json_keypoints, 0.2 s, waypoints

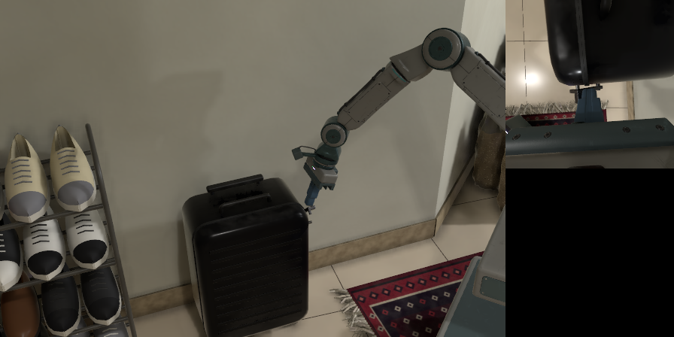R 668 38 478, 22 24 -94, 76 -65 1, 0. Camera 13 1352 1587, 45 -70 -56, -86 -51 -5
{"arm": {"points": [641.2, 8.8, 591.7, 660.1, 44.4, 478.3, 675.2, 31.3, 478.4]}}

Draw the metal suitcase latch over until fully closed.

{"arm": {"points": [630.3, 17.6, 576.6, 647.8, 54.6, 463.3, 663.5, 41.5, 463.3]}}
